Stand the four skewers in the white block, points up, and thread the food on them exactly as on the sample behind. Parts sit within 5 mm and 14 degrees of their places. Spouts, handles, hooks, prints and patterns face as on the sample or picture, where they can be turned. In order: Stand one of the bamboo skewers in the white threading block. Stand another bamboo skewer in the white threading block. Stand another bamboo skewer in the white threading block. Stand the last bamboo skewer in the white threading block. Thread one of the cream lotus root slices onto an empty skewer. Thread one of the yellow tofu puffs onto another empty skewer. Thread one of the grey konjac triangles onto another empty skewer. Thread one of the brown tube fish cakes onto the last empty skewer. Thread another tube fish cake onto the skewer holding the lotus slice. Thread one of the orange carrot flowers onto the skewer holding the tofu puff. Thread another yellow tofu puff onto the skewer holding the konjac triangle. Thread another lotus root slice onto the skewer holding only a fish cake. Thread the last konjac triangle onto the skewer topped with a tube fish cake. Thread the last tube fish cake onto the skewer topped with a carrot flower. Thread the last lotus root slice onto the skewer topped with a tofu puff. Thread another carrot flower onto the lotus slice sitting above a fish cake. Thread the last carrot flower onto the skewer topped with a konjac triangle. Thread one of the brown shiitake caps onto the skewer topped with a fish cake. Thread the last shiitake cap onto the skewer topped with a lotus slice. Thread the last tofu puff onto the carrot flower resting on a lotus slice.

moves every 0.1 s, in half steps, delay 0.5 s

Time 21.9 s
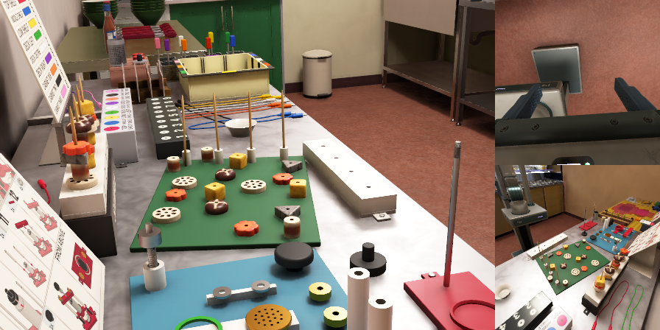C520 R611525560500600501494499600110e682442514

hold
B505500501
B517500502
B532500504
B545500506
B554500508
B556501508
B552501508
B543500505
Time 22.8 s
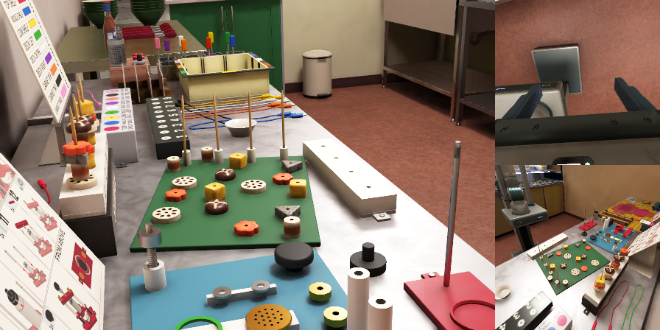C520 R605525559500600500494500600110e676442513

B530500502
B514500501
hold
hold
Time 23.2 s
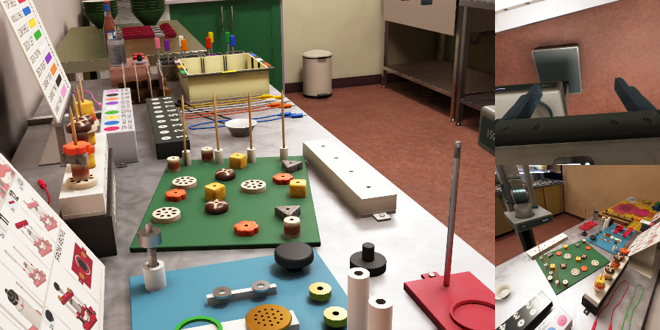C520 R579525555500600500491500600110e652442511

hold
hold
hold
hold
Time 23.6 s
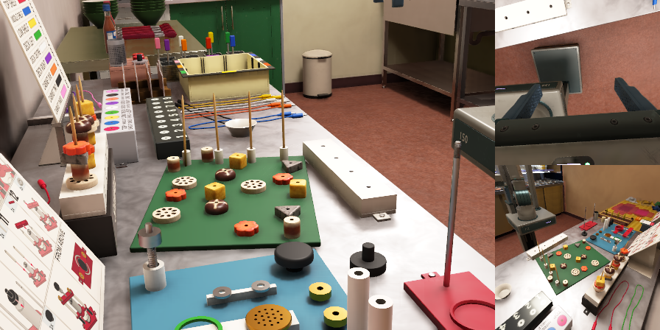C520 R572525554500600500491499600110e644442510

R487508494500500500460
R470518489498498499460
R451530481498498499460
R435540475500498500460
R425546469502496501500
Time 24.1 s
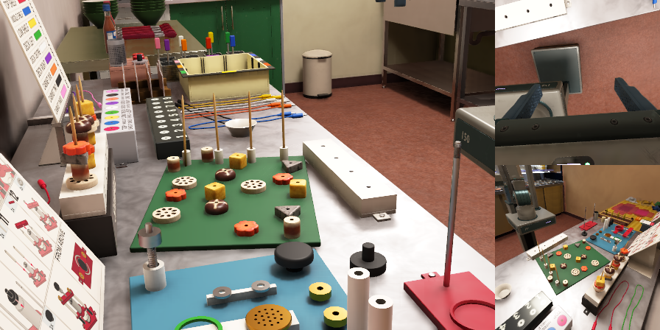C520 R572525554500600500491500600110e644442510

R419550467500494500500
R417552465499494502500
R416552467499494502500
R416550467500494500500
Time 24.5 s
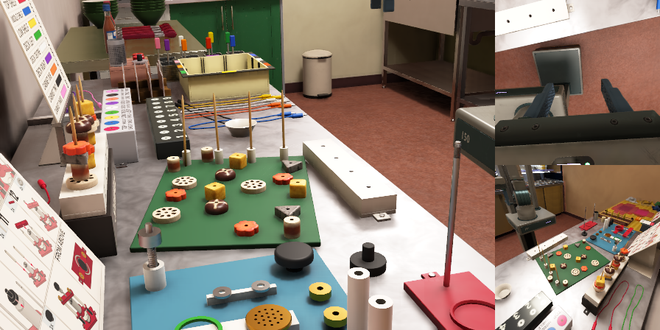C520 R564530551501600500490500599043e634441511

R416550467502494501500
R417552465500494503500
R420550468499494502500
R422548469
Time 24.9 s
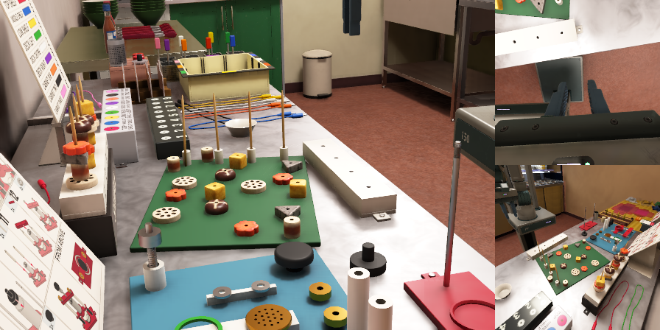C520 R546541544500600500486500599030e615443511

R428544471500498500500
R447534477
R466522485500498503500
R484510494
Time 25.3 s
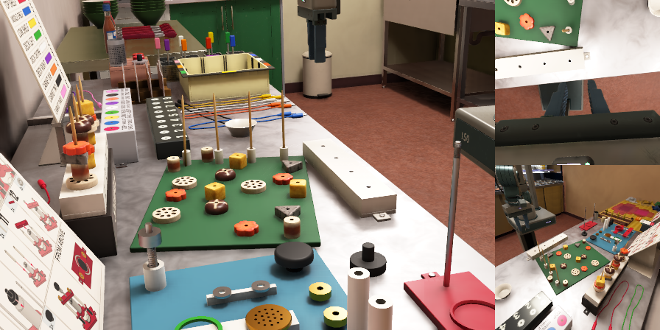C520 R528552537500600500481500598030e596449510

R496502499
R500500500500500500500
hold
R500502500
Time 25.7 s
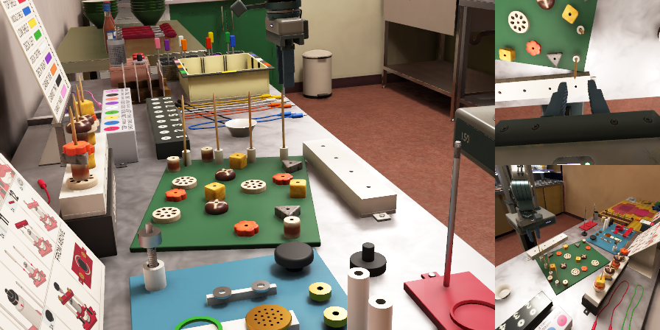C520 R514561532501600500480500598030e584455509

R503516500
R504536501
R503562500
R500576500
R500564500
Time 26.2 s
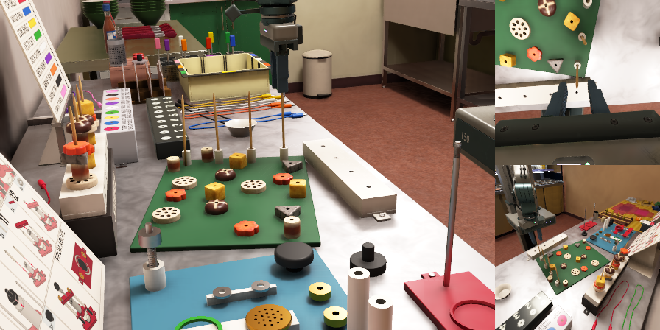C520 R513562531500600500479500598030e583455509

R502544501
R502520501
R500506500
hold
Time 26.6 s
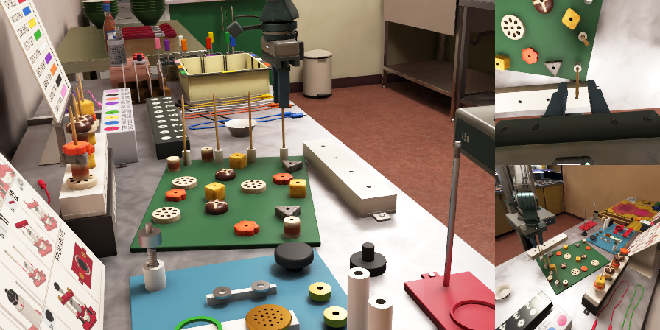C520 R513576531500600500479500598030e578459509

R500500500500500500470
R500500500
hold
hold
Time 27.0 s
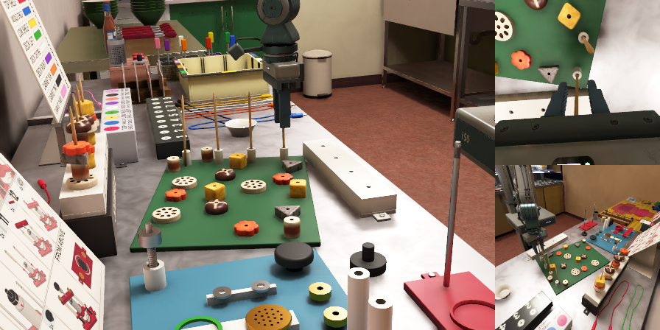C520 R513580531500600500479500598030e575461510

R500498500
R500486500
R500472500
R501458498
R504454493
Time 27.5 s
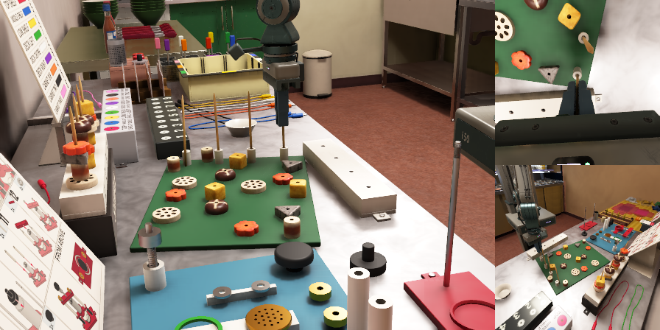C520 R513580531500600500479500598003e575461510

R515458476
R527468455
R539480434
R546492422
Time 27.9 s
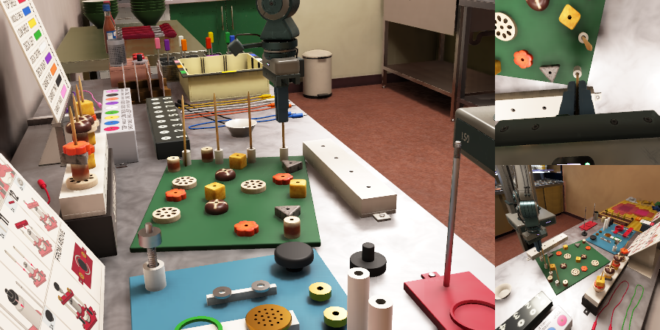C520 R513576531500600500479500598003e578459509

R550498414
R550498414
R550498414
R550498414
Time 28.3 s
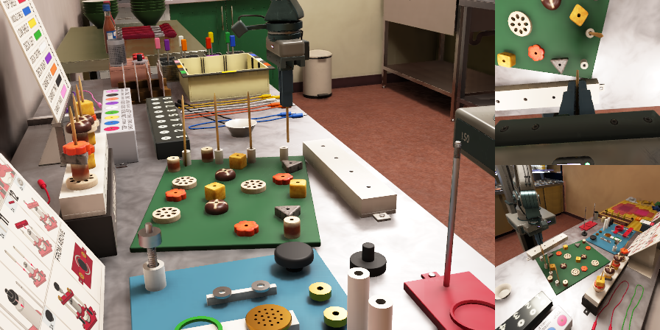C520 R517568524500600500479500598003e586454506

R550500414
R550500414
R546498419
R543498426
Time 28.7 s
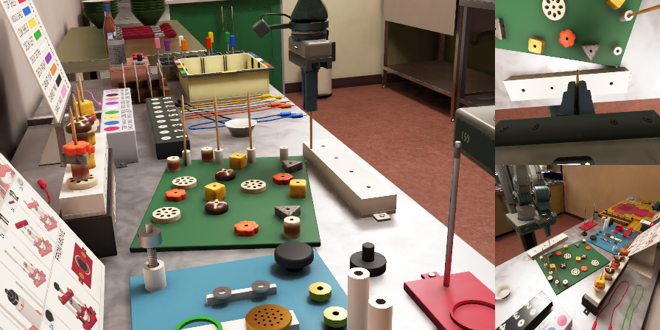C520 R529567503500600500479500598003e595449500

R532500446
R522500464
R510500482
hold
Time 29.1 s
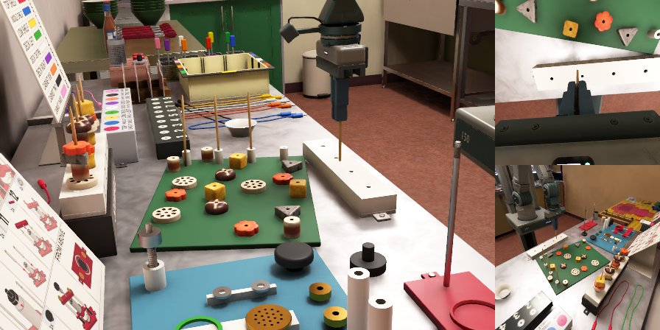C520 R539567486500600500479500598003e603447496

hold
hold
R504512501
R507524504
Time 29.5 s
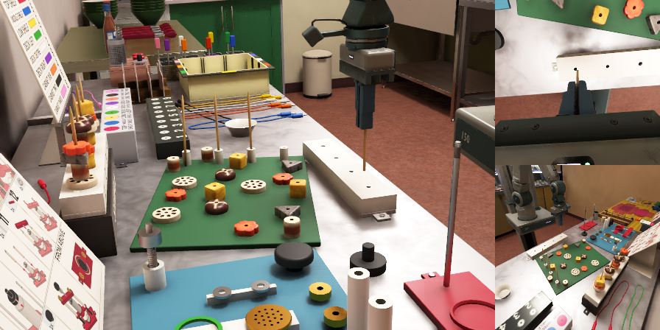C520 R545567476500600500479500598003e606446494

R506528502
R503526503
R502526501
R500524500
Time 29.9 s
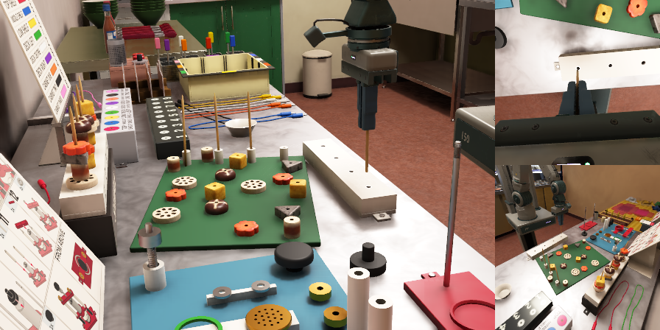C520 R545568476500600500479500598003e605447494

R500522500
R502522501501500498500
R500524500e484510484
R500520500e487508484
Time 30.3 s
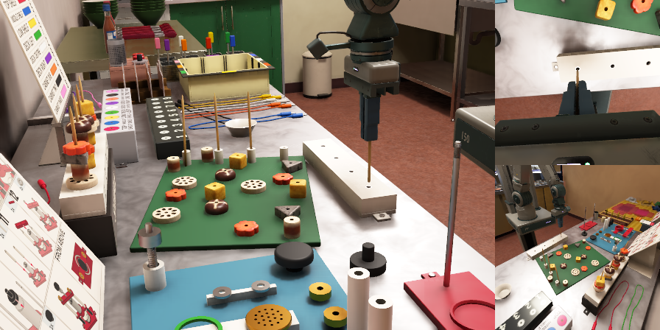C520 R546573476500600500479500598003e601448492

R502512501
hold
hold
hold
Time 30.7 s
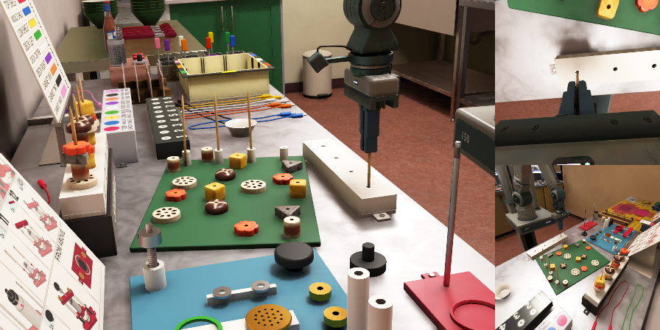C520 R546578476500600500479500598004e598450490

R500500500500500500526
hold
hold
hold
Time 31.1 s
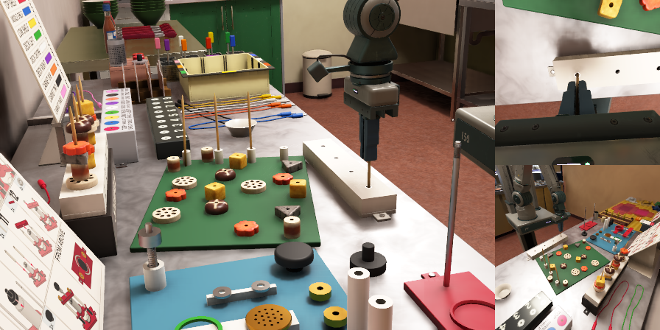C520 R546580476500600500479500598004e597451489

R494494501
R484484497
R467474502
R454466514
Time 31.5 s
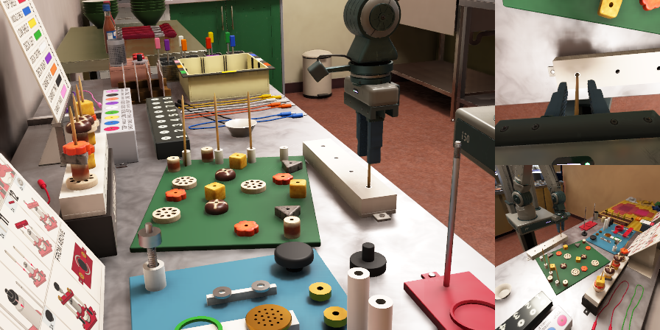C520 R546580476500600500479500598030e597451489

R445464535
R440466557
R439472571
R439474577
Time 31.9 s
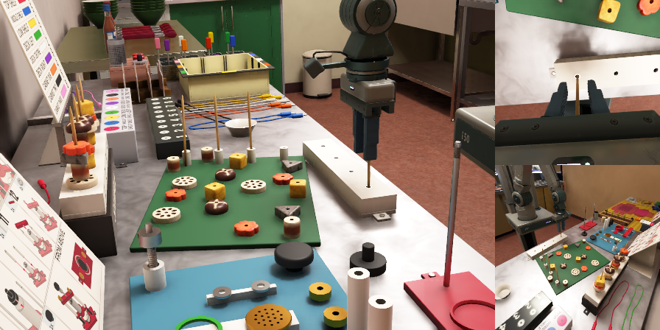C520 R542577476500600500479500598030e597450490

R441474578
R442474579
R442476579
R441476578
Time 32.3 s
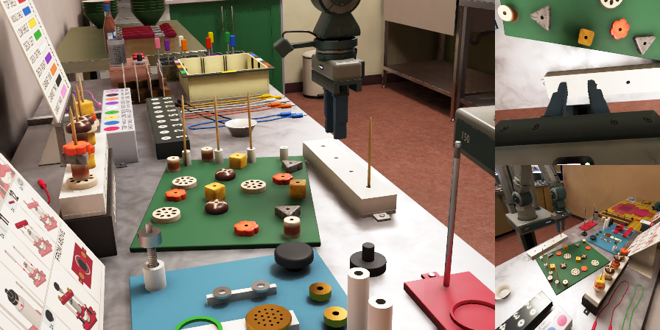C520 R530570487500600500479500598030e594451494

R439476577
R441478578
R442484577
R445492574
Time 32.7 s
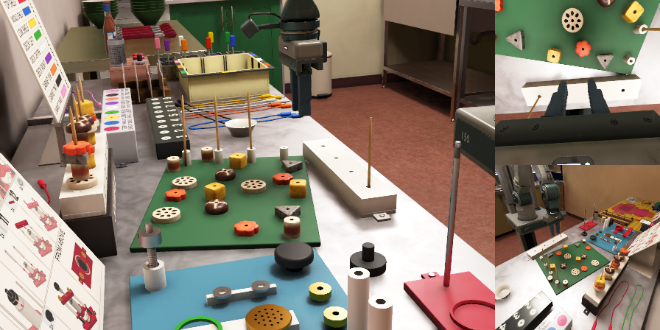C520 R517564505500600500479500598030e588453500

R455498561
R467500543
R481500523
R492500509
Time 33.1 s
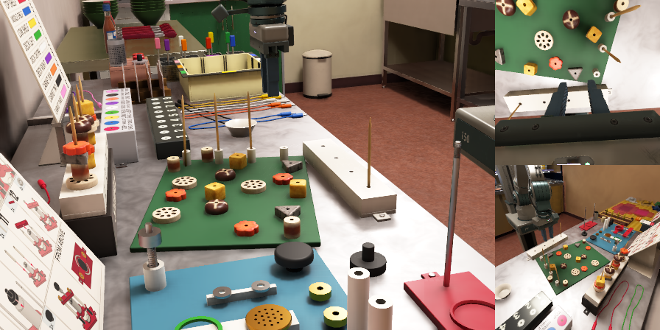C520 R505559522500600500479500598030e580458506

R499500502
hold
hold
R498512499
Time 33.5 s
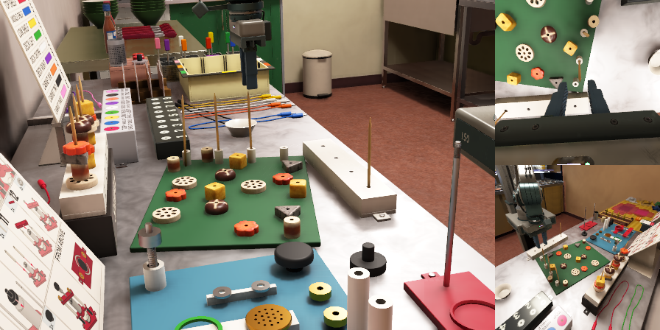C520 R497559532500600500479500598030e573463510

R498526499
R497548497
R498562499
R500566500
R500560500
